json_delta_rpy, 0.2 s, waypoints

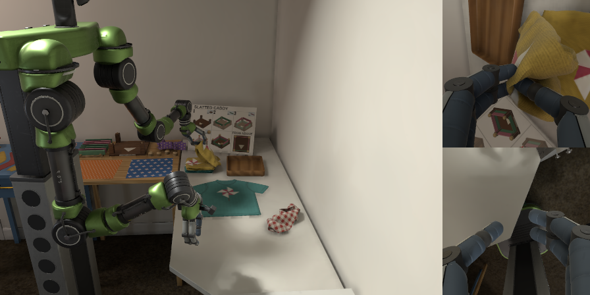R 420 -114 183, 8 1 -100, -21 -98 -3, 30, tips 0 -24 146, 12 23 147, -12 23 147. L 324 781 157, 67 9 -73, -73 -10 -68, 0, tips 0 5 141, 12 -7 144, -12 -9 145. Base. Camera 594 -1108 914, -8 92 -38, 100 9 0

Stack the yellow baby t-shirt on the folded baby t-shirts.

{"right": {"position": {"x": 0.0, "y": -0.1, "z": 0.0}, "rotation": {"roll": 0.6, "pitch": -0.4, "yaw": -0.3}, "thumb": {"thumb_x": 0.0, "thumb_y": 0.7, "thumb_z": 0.0}, "index": {"index_x": 0.0, "index_y": 0.1, "index_z": 0.0}, "middle": {"middle_x": 0.0, "middle_y": -0.6, "middle_z": 0.0}}, "left": {"position": {"x": -16.7, "y": -2.0, "z": -11.6}, "rotation": {"roll": -0.4, "pitch": 3.1, "yaw": 0.0}, "thumb": {"thumb_x": 0.0, "thumb_y": -17.3, "thumb_z": -9.9}, "index": {"index_x": 0.0, "index_y": 14.8, "index_z": -7.1}, "middle": {"middle_x": 0.0, "middle_y": 17.5, "middle_z": -8.5}}}
